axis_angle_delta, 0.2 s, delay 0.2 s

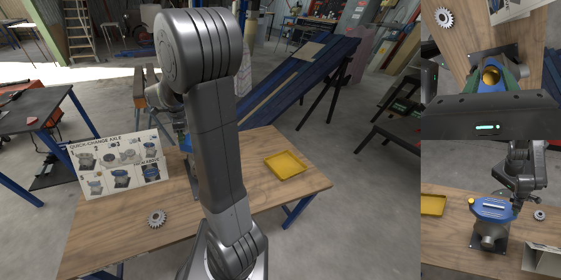R 409 296 314, 0 0 -100, 90 43 0, 46. Camera -88 24 793, 72 20 -67, 27 -96 0

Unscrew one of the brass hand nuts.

position: 0.0 0.0 -0.1; rotation: -0.02 0.00 -1.00 2.4; gripper: 0.7
